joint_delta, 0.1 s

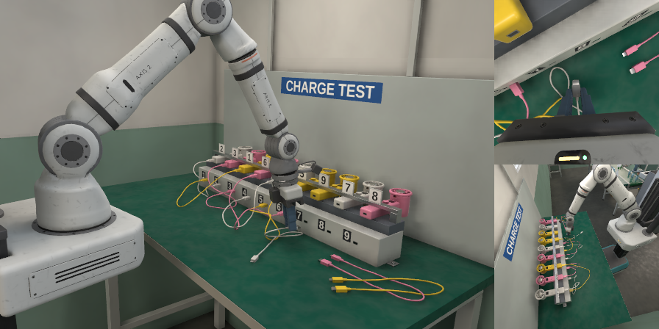R joints 21 41 111 -5 19 15, 558 -197 52, 14 -8 -99, -52 -85 0, 15. Torso joints 533. Base. Camera -308 -822 472, 72 66 -23, 68 -73 2

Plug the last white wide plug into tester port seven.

R494513468565516307485 B500500500
